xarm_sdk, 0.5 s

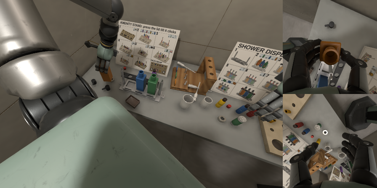R 550 -121 249, -1 0 -100, -98 21 1, 66, tips 0 -43 145, 23 41 147, 0 41 147, -23 41 147. L 299 556 168, -23 28 -93, 76 65 1, 44, tips 0 32 144, 23 -30 146, 0 -30 146, -23 -30 146. Base. Head 45 55. Camera 105 54 601, 40 41 -82, 71 -70 0
right.set_servo_cartesian([550.2, -121.4, 248.8, 179.6, -0.2, -102.2])
right.set_gripper_position(445)
right.move_thumb(0.0, -42.9, 144.9)
right.move_index(23.0, 40.8, 146.7)
right.move_middle(0.0, 40.9, 146.6)
right.move_ring(-23.0, 40.9, 146.7)
left.set_servo_cartesian([299.2, 556.5, 168.2, 179.5, -21.4, 130.6])
left.set_gripper_position(298)
left.move_thumb(0.0, 31.6, 144.5)
left.move_index(23.0, -30.2, 146.3)
left.move_middle(0.0, -30.2, 146.4)
left.move_ring(-23.0, -30.3, 146.4)
base.move(0.0, 0.0, 0.0)
head.move(45.4, 55.0)

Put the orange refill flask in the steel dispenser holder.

right.set_servo_cartesian([550.1, -121.7, 248.9, 179.6, -0.2, -102.2])
right.set_gripper_position(448)
right.move_thumb(0.0, -43.6, 145.2)
right.move_index(23.0, 41.2, 146.7)
right.move_middle(0.0, 41.2, 146.7)
right.move_ring(-23.0, 41.3, 146.7)
left.set_servo_cartesian([308.4, 440.3, 167.8, 179.8, -21.7, 118.3])
left.set_gripper_position(197)
left.move_thumb(0.0, 9.0, 137.1)
left.move_index(23.0, -16.4, 143.3)
left.move_middle(0.0, -16.4, 143.4)
left.move_ring(-23.0, -16.5, 143.4)
head.move(45.3, 55.0)
